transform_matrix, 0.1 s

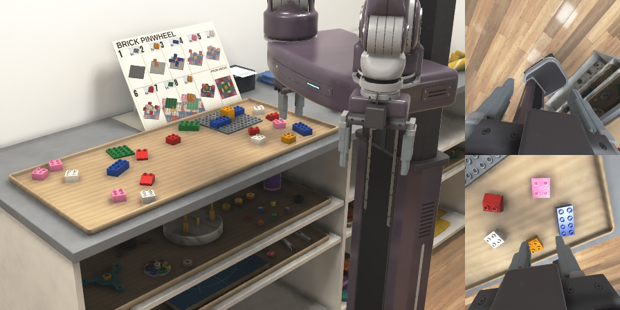R -68 -405 84, -1 -1 -100, -100 -5 1, 44. L 193 339 278, 0 0 -100, 71 -71 0, 94. Base. Camera 839 1164 742, -38 -83 -40, -91 42 -1
right matrix: 0.048 -0.999 -0.008 -0.068 -0.999 -0.048 -0.013 -0.405 0.012 0.009 -1.000 0.084; gripper: 0.044
left matrix: 0.707 0.707 0.002 0.193 0.707 -0.707 0.003 0.339 0.004 -0.001 -1.000 0.278; gripper: 0.094
base: 0.000 0.000 0.000

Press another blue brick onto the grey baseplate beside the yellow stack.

right matrix: 0.048 -0.999 0.002 -0.075 -0.999 -0.048 -0.006 -0.408 0.006 -0.001 -1.000 0.082
left matrix: 0.706 0.708 0.011 0.184 0.708 -0.706 0.008 0.336 0.013 0.002 -1.000 0.281
base: -0.036 -0.013 0.000
